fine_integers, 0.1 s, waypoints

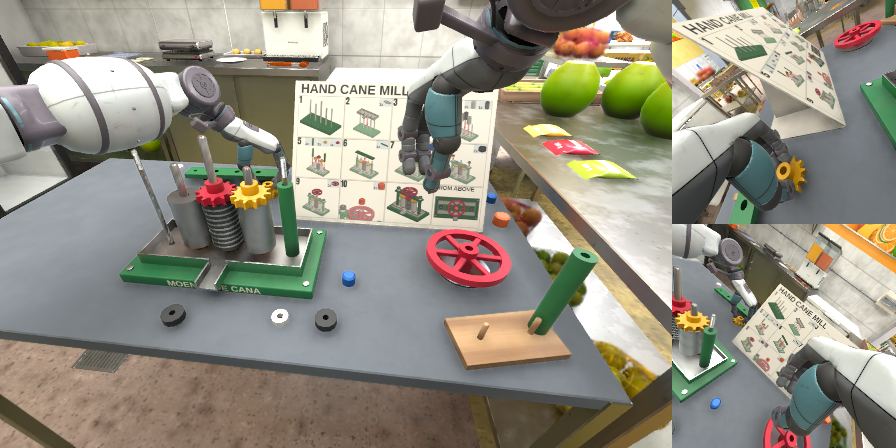R 669 -62 215, 1 0 -100, 96 26 1, 31, tips 22 32 153, 34 84 155, 9 84 154. L 929 280 34, 1 0 -100, -46 89 0, 26, tips 21 -37 152, 33 -83 154, 9 -83 154. Base. Head 7 36. Camera 278 11 396, 80 11 -59, 13 -99 0
66914,-6204,21500,19051,24926,55,3110,2151,3239,15315,3381,8410,15484,908,8369,15442,92919,28027,3390,-7500,30424,33,2581,2148,-3681,15223,3303,-8312,15418,890,-8292,15376,0,0,0,1309,6284

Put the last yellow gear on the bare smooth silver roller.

66917,-6171,21516,19049,24949,25,3190,2166,3191,15344,3380,8515,15486,926,8432,15449,92912,28050,3445,-7499,30426,49,3071,2100,-3160,15321,3340,-8609,15511,890,-7842,15419,10,-51,2,1335,6279
